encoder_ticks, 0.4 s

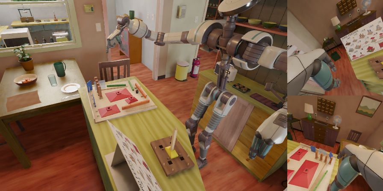R joints 48 68 -10 93 75 -82 20, 665 -576 339, -3 25 -97, 99 -13 -6, 85, tips 21 -14 152, 22 129 153, 9 55 93. L joints 110 93 -89 105 -103 67 -154, 580 632 347, 0 0 -100, -98 -20 0, 15, tips 21 -33 153, 23 -83 155, 8 -54 93. Torso joints 552. Base. Camera 1108 766 822, -40 -72 -56, -88 47 2
2591,2823,1929,3101,2901,1114,2276,85,21,-14,152,22,129,153,9,55,93,3299,3105,1041,3248,873,2806,299,15,21,-33,153,23,-83,155,8,-54,93,552,0,0,2048

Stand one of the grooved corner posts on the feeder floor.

2708,2795,1745,3067,2872,1182,2319,86,21,-14,152,22,129,153,9,55,93,3298,3105,1039,3247,874,2804,299,15,21,-33,153,23,-82,155,8,-54,93,553,0,0,2048
